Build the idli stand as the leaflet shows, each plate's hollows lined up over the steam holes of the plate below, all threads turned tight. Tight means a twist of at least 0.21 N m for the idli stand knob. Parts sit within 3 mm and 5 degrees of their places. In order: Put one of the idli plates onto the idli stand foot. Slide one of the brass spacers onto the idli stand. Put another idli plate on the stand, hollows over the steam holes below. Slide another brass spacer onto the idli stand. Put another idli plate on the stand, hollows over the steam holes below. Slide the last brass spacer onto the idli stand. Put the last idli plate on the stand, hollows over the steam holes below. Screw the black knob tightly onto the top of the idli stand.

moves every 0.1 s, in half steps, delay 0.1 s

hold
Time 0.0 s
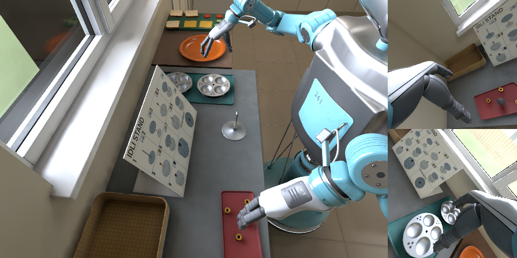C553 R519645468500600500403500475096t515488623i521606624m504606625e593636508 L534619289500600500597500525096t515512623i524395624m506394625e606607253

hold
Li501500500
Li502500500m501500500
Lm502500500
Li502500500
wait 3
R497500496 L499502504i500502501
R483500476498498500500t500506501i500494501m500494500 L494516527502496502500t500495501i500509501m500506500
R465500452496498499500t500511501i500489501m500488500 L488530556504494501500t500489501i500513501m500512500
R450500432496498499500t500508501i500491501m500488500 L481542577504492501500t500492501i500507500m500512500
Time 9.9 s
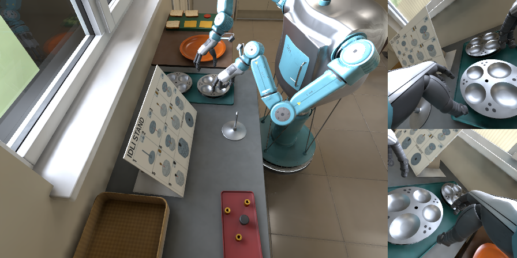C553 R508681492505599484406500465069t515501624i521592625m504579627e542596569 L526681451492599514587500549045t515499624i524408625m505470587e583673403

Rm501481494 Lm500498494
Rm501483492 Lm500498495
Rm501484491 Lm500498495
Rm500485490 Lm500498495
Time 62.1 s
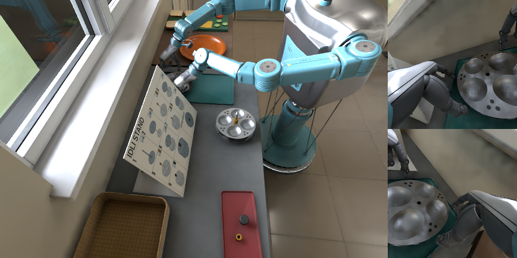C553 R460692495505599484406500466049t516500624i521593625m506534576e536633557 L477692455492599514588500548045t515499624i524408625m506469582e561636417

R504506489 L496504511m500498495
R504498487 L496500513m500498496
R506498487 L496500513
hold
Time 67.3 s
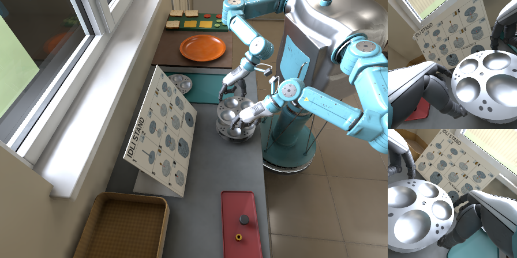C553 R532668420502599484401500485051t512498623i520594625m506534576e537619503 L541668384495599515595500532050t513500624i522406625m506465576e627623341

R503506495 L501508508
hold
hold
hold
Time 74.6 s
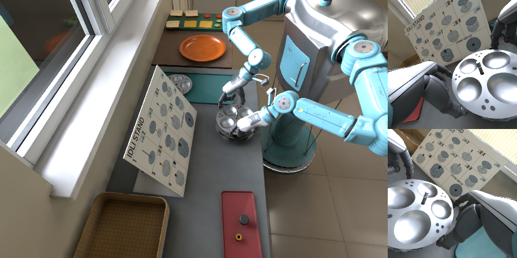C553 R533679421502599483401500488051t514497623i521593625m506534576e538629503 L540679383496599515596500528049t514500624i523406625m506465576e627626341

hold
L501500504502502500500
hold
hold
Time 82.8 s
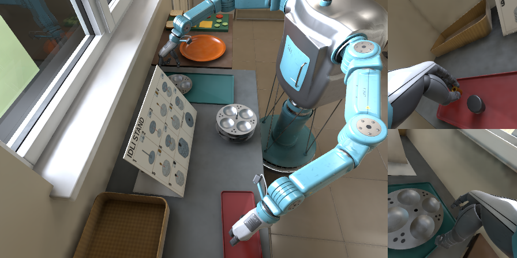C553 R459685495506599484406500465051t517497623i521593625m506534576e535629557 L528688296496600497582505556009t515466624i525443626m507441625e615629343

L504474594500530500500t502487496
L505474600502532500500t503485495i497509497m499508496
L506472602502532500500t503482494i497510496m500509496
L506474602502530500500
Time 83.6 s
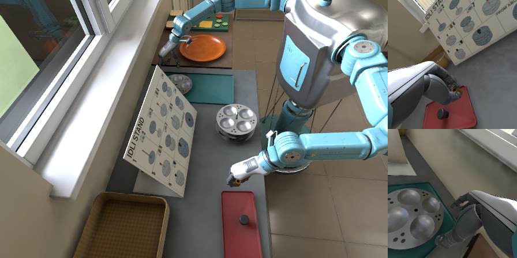C553 R459685495506599484406500465051t517497623i521593625m506534576e536629557 L531676341495600499599505513009t515466624i524443626m506441625e630624341

L506474602500530500500
L506474602500530500500
L506474602502532500500
L505474600502532500500t503484495i498510496m500507497
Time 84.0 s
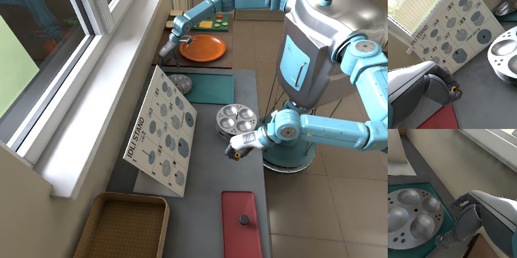C553 R459685495506599484406500465051t517497623i521593625m506534576e536629557 L532671360494600500600506493009t515466624i524443626m506441625e628623341

L505474600502530498500t503486496i498509497m500506498
L506474602500530498500t503487496i498508497
L505474600500530500500e462492506
L504474594502528500500t502487496
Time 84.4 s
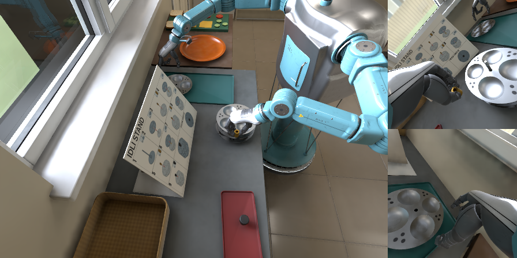C553 R459685495506599484406500465051t517497623i521593625m506534576e536629557 L533665382495600501595505470009t515466624i524443626m506441625e622623341

L505478582502526500500
L503486558502518500500
L502492528500508500500
L501498506500502500500
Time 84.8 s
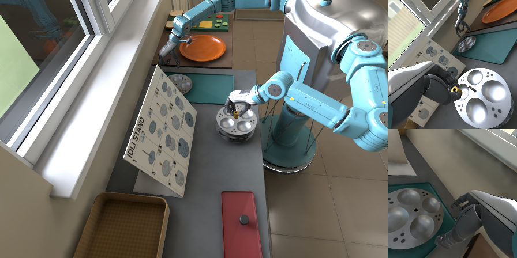C553 R459685495506599484406500465051t517497623i521593625m506534576e536629557 L534661397496600502590505456009t515467624i524443626m506441625e616622343

hold
hold
hold
L506500513
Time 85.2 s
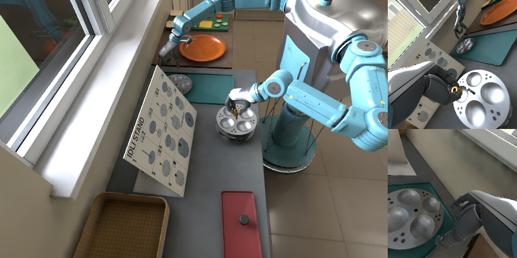C553 R459685495506599484406500465051t517497623i521593625m506534576e536629557 L534661397496600502589505455009t515467624i524443626m506441625e616622343

L510502525
L510504525
L509508519
L506510511
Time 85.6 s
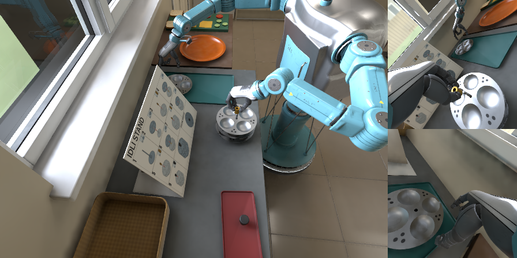C553 R459685495506599484406500465051t517497623i521593625m506534576e536629557 L536662401495600502589505455009t515467624i524443626m506441625e615623343

L503512504
L500508500
hold
hold
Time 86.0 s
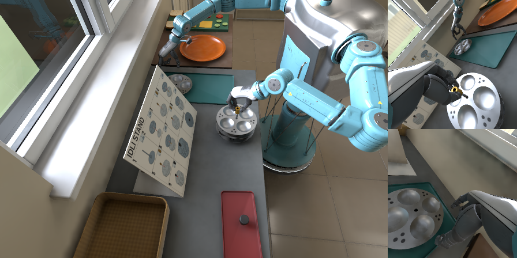C553 R459685495506599484406500465051t517497623i521593625m506534576e536629557 L536664402496600502589505455009t515467624i524443626m506441625e615623343

L500526500
L500548500
L500546500
L500530500
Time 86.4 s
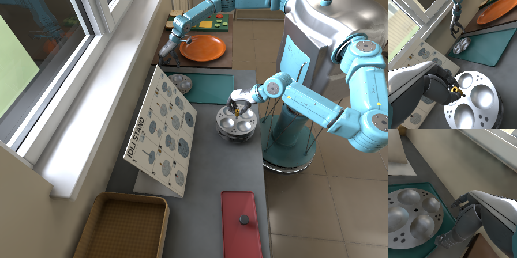C553 R459685495506599484406500465051t517497623i521593625m506534576e536629557 L536671402496600502589505455009t515467624i524443626m506442625e615626343

R500500500 L500516500
hold
hold
hold
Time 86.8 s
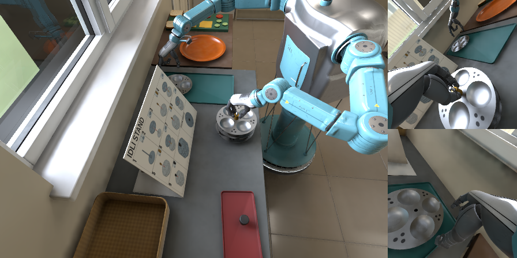C553 R459685495505599484406500465051t517497623i521593625m506534576e536629557 L536673402496600502589505455009t515467624i524443626m506441625e615627343

R502502500 Lt501493498i499504498m500503498
R504502501 L498498500t500499500i500500501m500501500
R504502501500500502500 Lt500501500i500499500m500499500
L500498500t500501500i500498500m500498500
R500500500 L500498500t500502500i500498499m500497500
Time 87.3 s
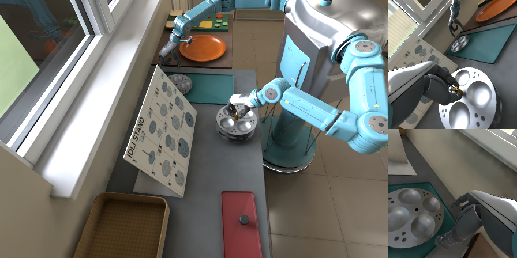C553 R460685495505599484406499465051t517497623i521593625m506534576e536629558 L536673402496600502589505455013t515469625i524441626m506440625e615627343

L497494496t500502500i500497500m500497500
L491488481t500508500i500490500m500492500
L483478470t500512500i500485500m500487500
L480466487502494500500t500516500i500482500m500484500
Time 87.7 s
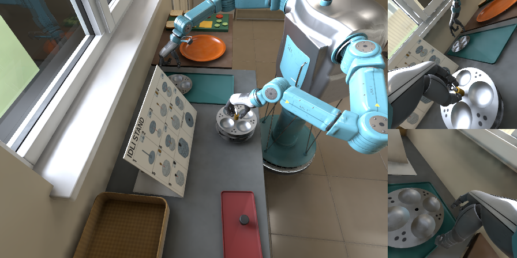C553 R460685496505599484406499465051t517497623i521593625m506534576e536629558 L535671400496600502589505455024t515474625i524435626m507435625e616626343

L481458519504484499500t500518500i500482500m500482500e473482506
L484452557504476499500t500518500i500483500m500482500
L484450583504472499500i500487500m500486500
L474460593504470497500i500492499
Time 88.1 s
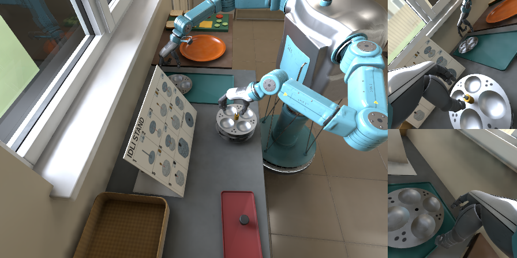C553 R460685495505599484406499465051t517497623i521593625m506534576e536629558 L531662407496600504594506467066t515494625i524413626m507413626e605622346

L461476591506470497500
L447500579506468499500
L439520566506466499500e417506563
L430536557506466499500e423512568
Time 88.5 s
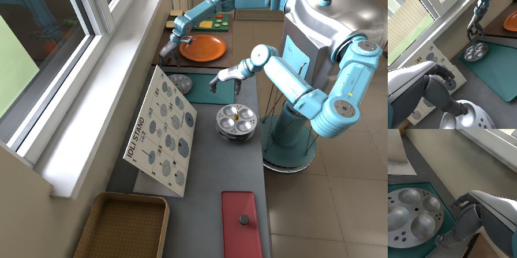C553 R460685495505599484406499465051t517497623i521593625m506534576e536629558 L520659426496600507600504493076t515499625i524408625m507408626e585622359

L421546555506468499500e430522573
L419552553506468499500e437528578
L419552553506468501500e442528586
L419552553506470501500e449528591
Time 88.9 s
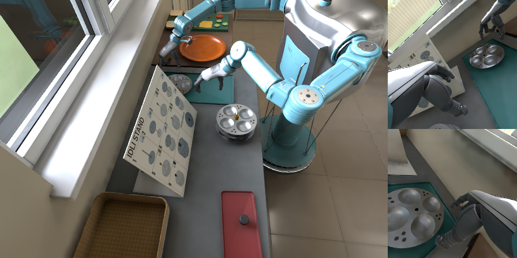C553 R460685495505599484406499465051t517497623i521593625m506534576e536629558 L505668437496599510599503515076t515499625i524407625m507408626e571627376

L417552553506470499500e454526598
L417552553506470499500e460524607
L419552553504470501500e467522614
L428548547504472501500e477518615
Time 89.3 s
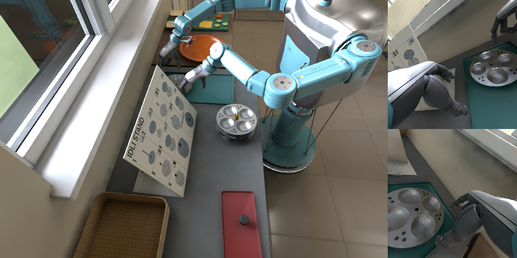C553 R460685495505599484406499465051t517497623i521593625m506534576e536629558 L488679448494599513593501536076t515499625i524407625m507408626e562632399

L439540538504478501500
L465524522502488502500
L487510506
L497502496500498500500
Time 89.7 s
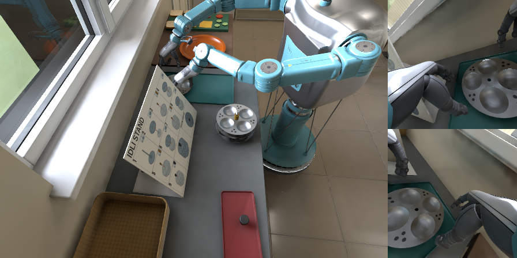C553 R460685496505599484406499465051t517497623i521593625m506534576e536629558 L478685455492599514587500549076t515499625i524407625m507408626e561633414

hold
hold
Lm498507500
Lm497515500
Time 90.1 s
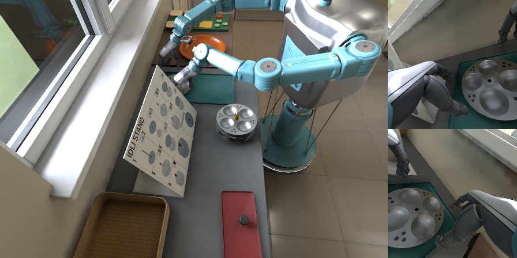C553 R460685495505599484406499465051t517497623i521593625m506534576e536629558 L478685455492599514587500549076t515499625i524407625m506409626e561633414

Lm497510503
Lm499519496
Lm501519495
Lm501519494
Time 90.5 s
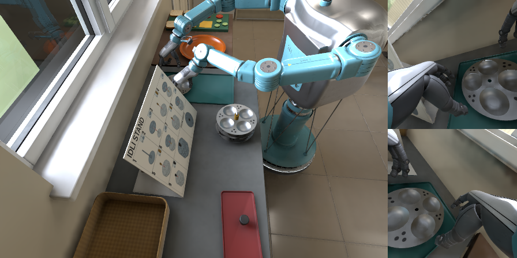C553 R460685495505599484406499465051t517497623i521593625m506534576e536629558 L478685455492599514587500549065t515499625i524407625m504430623e561633414

Lm501517492
Lm500516491
Lm500515490
Lm500514489
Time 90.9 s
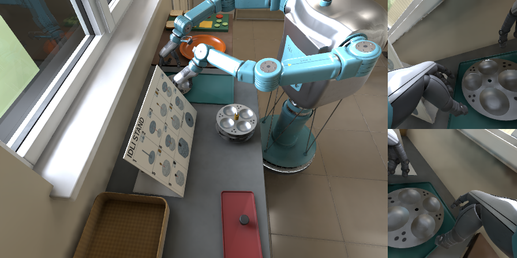C553 R460685495505599484406499465051t517497623i521593625m506534576e536629558 L478685455492599514587500549054t515498625i524407625m504451613e561633414

Lm501513488
Lm501512487
R500504500 L500504500m500510486
R500520500500502498500 L500520500500502502500m500507488
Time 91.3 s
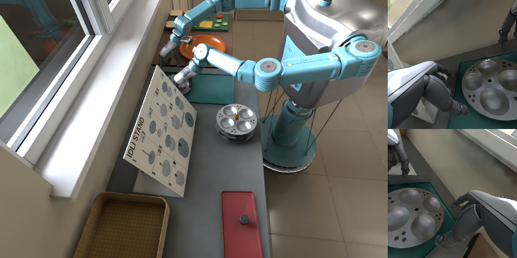C553 R460686496505599484406499465051t517497623i521593625m506534576e536629558 L478686455492599514587500549046t515499625i524407625m505468595e561634414

R500538502 L500538502m500503490
R500542500500502500500 L498542502m500501492
R502536498 L499534504m500499494
R501528496 L499528504m500499494
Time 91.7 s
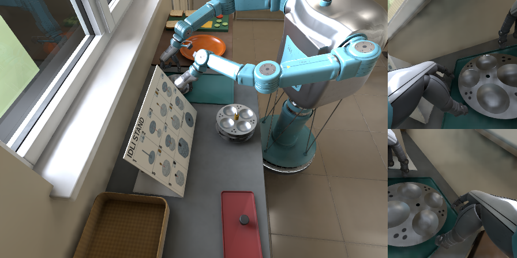C553 R460694495505599484406499466051t517497623i521593625m506534576e536633557 L477694456492599514588500548045t515499625i524407625m505469585e561638416

R503522495 L499522504m500498494
R503512491 L497512507m500498494
R504504489 L496504511m500498495
R506500487 L496502513m500498496
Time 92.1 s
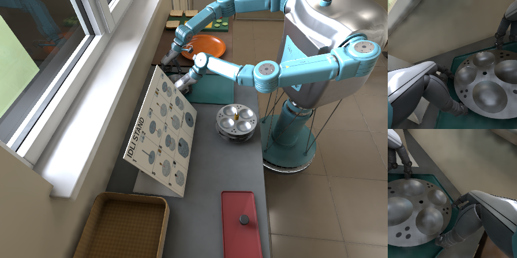C553 R460696494505599484406499466051t517498623i521593625m506534576e536635555 L477696457492599514588500548047t515499625i524407625m505467579e562639419

R506500487 L496500513
L498500510
R503496491e497492496 L499498508t503500500
R503486491e498486498 L499488506
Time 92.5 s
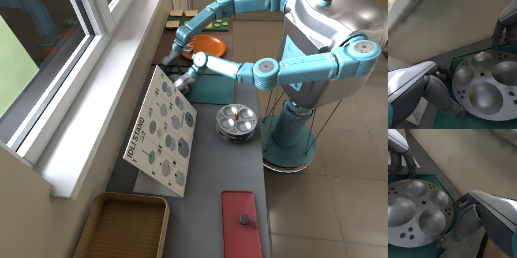C553 R461696493505599485406499466051t514498623i520593625m506534576e536634555 L476696458492599514587500549048t512499625i523406625m505466576e562639422

R503476491 L499476506t504500500
R501470494t504499500 L499468508
R501470494 L501470508
R503480493 L501480506
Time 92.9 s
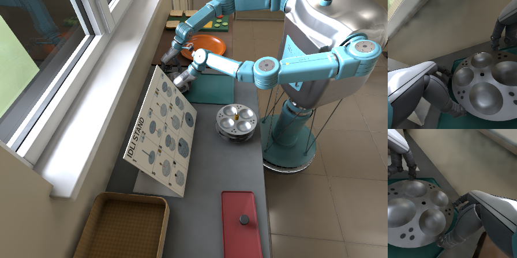C553 R461691493505599485406499466052t514497623i520594625m506534576e536631556 L476691458492599514587501549048t512499624i523406625m505466576e561636420

R503492493
L499496506502502500500
hold
hold
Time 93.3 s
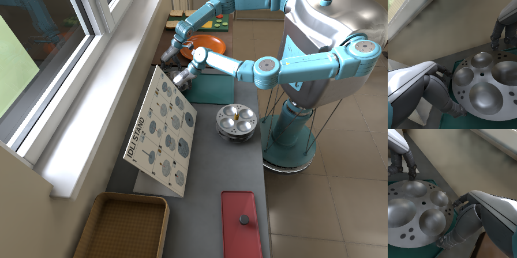C553 R461690493505599485406499466052t514497623i520594625m506534576e536631556 L476691458492599514588500548049t512499624i523406625m505466576e561636420

R531488481 L527488494
R562480468500502500500 L558478481e502498405
R584472457 L580472469502504502500e509494385
R596468453498502498500 L592470464502506500500
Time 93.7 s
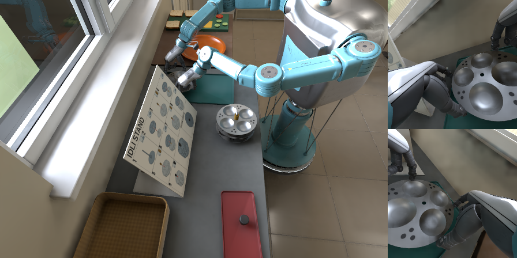C553 R471687488504599485405499468053t514496623i520594625m506534576e537629561 L486687453491599514588501548049t512500624i523406625m505466576e562636404

R600468454498502498500 L596468463
R600468452e501484508 L595468461500504498500
R597466445500504500500 L590466454500504498500
R589464436 L583464445502504498500
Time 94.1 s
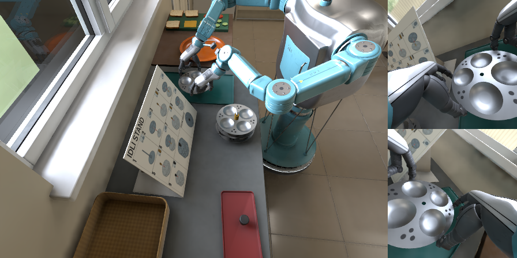C553 R492681479504599485405499470053t514496623i520594625m506534576e538626563 L506681444492599514589501545049t512500624i523406625m505466576e568635384

R575462422498502498500 L569464433502506500500e546478414
R561462410498504498500 L554462419
R541462401e474482409 L535462410500504498500
R522462393500502500500e476478396 L515464403500506498500
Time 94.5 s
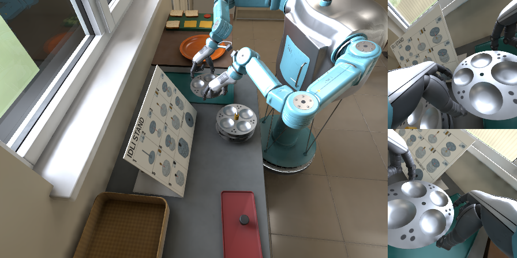C553 R504673462504599484404499472053t513496623i520594625m506534576e533624550 L517673426492599515590501543049t512499624i522406625m505466576e579631366

R506464392500504500500e483480391 L499464401
R495468389e491484390 L489466399502504500500
R491466390498502500500e501482389 L485466399500504500500
R492468392498502500500e509484389 L485468401500504500500
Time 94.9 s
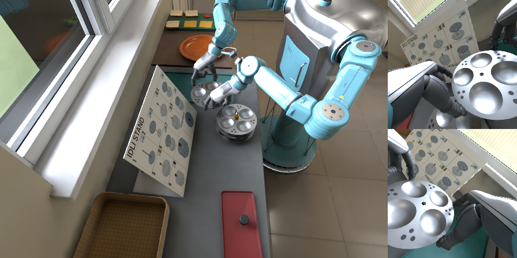C553 R503666437504599484403500475053t513496623i520594625m506534576e531620528 L515666402493599515591500541049t512499624i522405625m505466576e592626354

R491470402498504500500e515484399 L486468411500504502500
R493476418 L489474427500504502500
R498484450 L492486459
R501492478 L496492488
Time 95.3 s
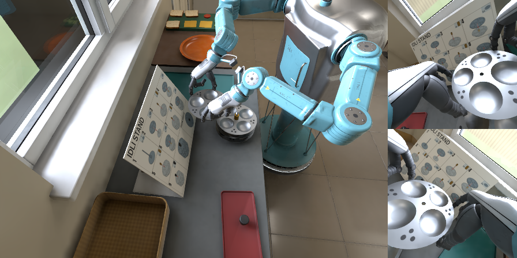C553 R502662424504599484403500476053t513496623i520594625m506534576e534618511 L513662388493599515592500539049t512499624i522405625m505466576e600624349

L501496504500502500500
hold
hold
R535500491 L533500501
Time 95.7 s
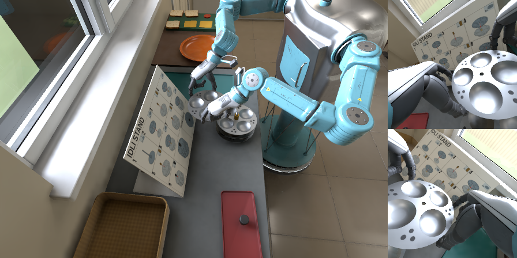C553 R502662424504599484403500476053t513496623i520594625m506534576e534618511 L513662388493599515592500539049t513499624i522405625m505466576e600624349

R571502487 L568504496
R600502481500502500500 L594506490502504500500
R608504479e510494472 L601506489502504500500
R598506481e510494472 L594506492
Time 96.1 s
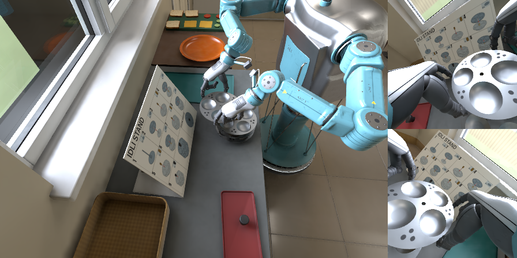C553 R519663421503599484403499477053t513496623i520594625m506534576e535618508 L531663385493599515592500538049t513499624i522405625m505466576e615624343

R581508486e510500474 L576508496
R551518488e507508481 L548518499
R527524492 L525524502
R511518494 L509518505
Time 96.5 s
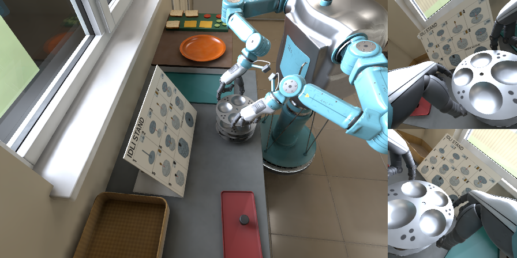C553 R531667420503599484403499477053t513496623i520594625m506534576e536619505 L542667383493599515592500538049t512499624i522405625m505466576e626623341

hold
hold
hold
R504502497498502500500 L501502508
R504504497 L501504508
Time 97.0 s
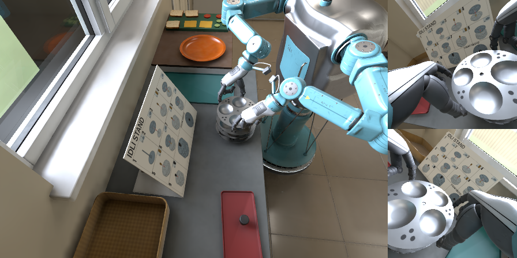C553 R531667420503599484403499477053t513496623i520594625m506534576e536619505 L542668383494599515592500538049t512499624i522405625m505466576e627624341

R504506497 L501506508
R501506496 L501506506
hold
hold
